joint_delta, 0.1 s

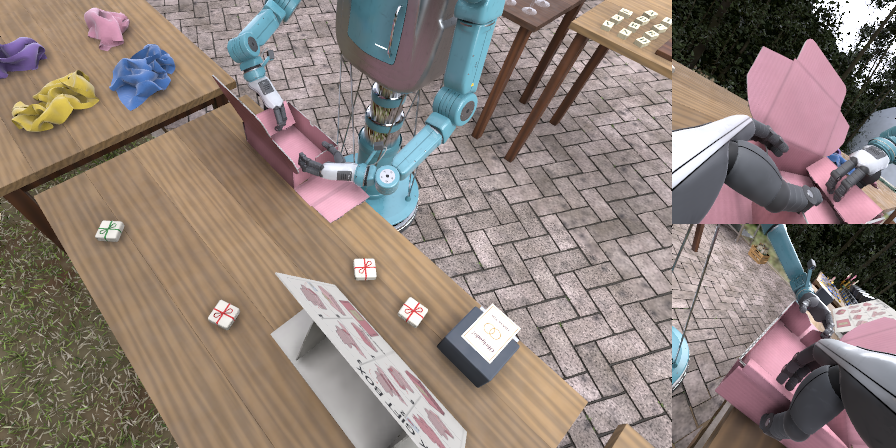R joints 30 22 -38 88 63 -73 -57, 424 -91 828, 1 1 -100, 5 100 1, 41, tips 15 16 124, 21 72 124, 4 74 124. L joints 6 12 -3 69 111 -60 -31, 427 111 853, -6 -99 -14, -99 8 -11, 63, tips 29 -10 125, 22 -88 126, 10 -89 125. Torso joints 367. Base. Camera 920 717 1669, -39 -39 -83, -75 65 4

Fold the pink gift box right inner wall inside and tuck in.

R501497492473491504487487t501505500i500500501m500498501 L505496501470501494492504t486504500i499501500m495502500 T498
